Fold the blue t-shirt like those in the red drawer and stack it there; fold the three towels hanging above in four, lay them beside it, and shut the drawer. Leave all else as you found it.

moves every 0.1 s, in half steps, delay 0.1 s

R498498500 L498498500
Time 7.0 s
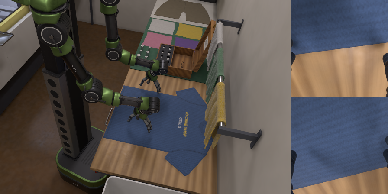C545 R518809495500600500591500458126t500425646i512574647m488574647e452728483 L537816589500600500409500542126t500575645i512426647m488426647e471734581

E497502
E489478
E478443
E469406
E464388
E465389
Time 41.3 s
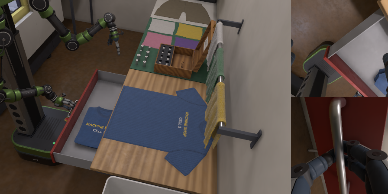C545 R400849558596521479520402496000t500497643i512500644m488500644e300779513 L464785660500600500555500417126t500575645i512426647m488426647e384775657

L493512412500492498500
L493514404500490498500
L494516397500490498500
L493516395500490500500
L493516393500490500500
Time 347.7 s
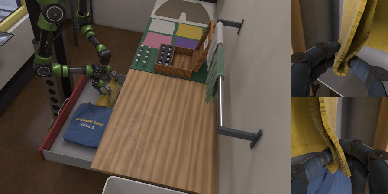C545 R460833581561579498579439497002t500487646i512505646m488507646e365750550 L469833621559579483424561522000t500507647i512493647m488493646e400751692

R466524503501500484500 L468522505497500484500
R466526503501500484500 L470526504495500485500
R466528503501500485500 L470530504495500485500
R468530505499500486500 L474530503495500487500
R470532504499500486500 L476532503495500487500
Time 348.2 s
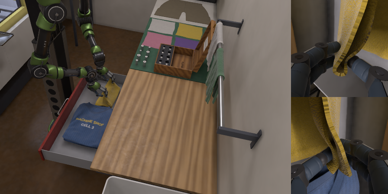C545 R454837582570572498572430497002t500487646i512505646m488507647e362748543 L463838622567572481431570520000t500507647i512493647m488492646e402750699

R474534503499500486500 L480534502495500487500
R476536503501498487500 L480536502496500489500
R480536502501498487500 L484536501496500489500
R482532500500498490500 L486532501496500491500
R486528501500500492500 L490528500498500492500
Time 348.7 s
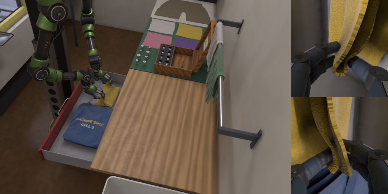C545 R449845583576565498565424498002t500487646i512505646m488507647e364747537 L459845623574565480438576518000t500507647i512493647m488492646e407750701

R490522500501500494500 L494522499499500494500
hold
R496506501500500498500 L498506500
hold
hold
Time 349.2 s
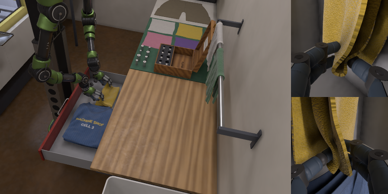C545 R447848583579562498562421498002t500487646i512505646m488507647e367747535 L458848622576562479440579517000t500507647i512493647m488492646e410750700

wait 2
Rt500525487i500483492m500482491 Lt500475485i500518491m500517492
Rt500513493i500495496m500493495 Lt500490492i500506495m500506496
Rt500498498i500509499m500507499 Lt500507498i500493499m500493500
Rt500493500i500513500m500511500 Lt500513499i500488500m500489501
R500500500t500491501i500513501m500512501 Lt500514500i500487501m500487501
Rt500492501i500510501m500509501 Lm500491501
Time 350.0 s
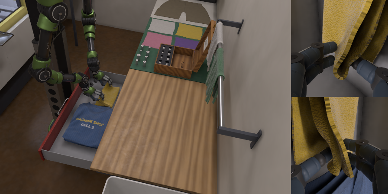C545 R447848583579562498562421498014t500484645i512514646m488515646e367747534 L458848623576562479440578517012t500515645i512486646m488486646e410750700

Rt500497500i500504500m500503500 Lt500503500i500497500m500497500
Ri500501500
Rt500501500i500499500
Rt500501500m500499500
hold
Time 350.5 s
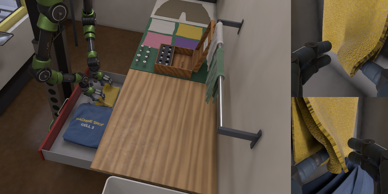C545 R447848583579562498562421498024t500479646i512520646m488520646e367747534 L458848623576562479440578517023t500521645i512480646m488480647e410750700

hold
R496500501500500502500 L496500501
R488498502499500504500 L488500502501502504500
R477498505500500510500 L477498507502502510500
R467498507499500515500 L467498509503502514500
R459494509500500518500 L459492509506500517500
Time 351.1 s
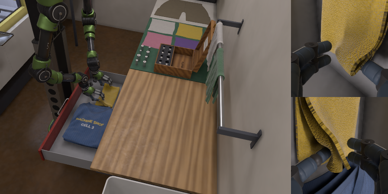C545 R446848583577564497564423498023t500479646i512520646m488519647e368747534 L456848623574564479439577518023t500521645i512480646m488480646e410750701

R455486510500500520500 L455486508506500519500
R455474510500500518500 L455476508506500517500
R459466509501500514500 L459466509503500514500
R467458507 L467458509
R477452505 L479450507501500504500
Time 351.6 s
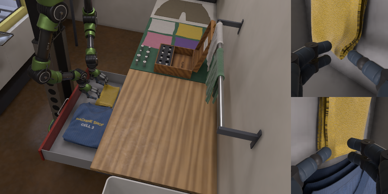C545 R437846585569572497572431498023t500479646i512520646m488519647e368745528 L448846625567572481431569520023t500521645i512480646m488480646e412748705

R486446501500500502500 L487446505
R493444497 L495444505
R497446495 L499446506
R498448492 L502450508
R498456492 L504456507500500500500
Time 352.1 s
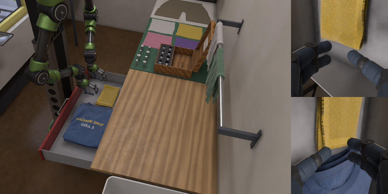C545 R433834585567574498574433497023t500479646i512520646m488519647e367742522 L444834626565574481429567521023t500521645i512480646m488480646e413746711

R500464492 L504464507
R501474494 L503474505
hold
L500494502
hold
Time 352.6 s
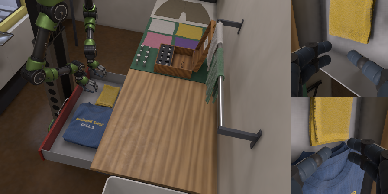C545 R433827584567574498574433497023t500479646i512520646m488519647e364740520 L445827627564574481429567521023t500521645i512480646m488480646e411744714

hold
hold
B501497500
B503488500
B506476501
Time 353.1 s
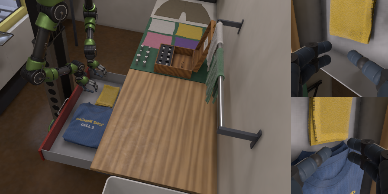C545 R433827583567574498574433497023t500479646i512520646m488519647e364740519 L445827627565574481429567521023t500521645i512480646m488480646e412744714

B509464502
B512454502
B514446502
B515441502
B515439502
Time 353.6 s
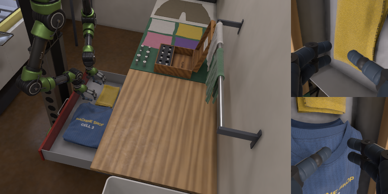C545 R435827559567574498574433498023t500479646i512520646m488519647e365740498 L446827602565574482429567520023t500521645i512480646m488480646e412744693

B515441502
B514446502
B512453502
B510462501
B507472501
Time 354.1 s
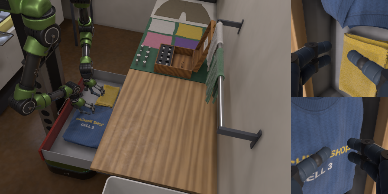C545 R436827528567574499574433498023t500479646i512520646m488519647e368740466 L447827572565574482429567520023t500521645i512480646m488480646e412744661

R499498506498500500500 B504484501
hold
hold
hold
hold
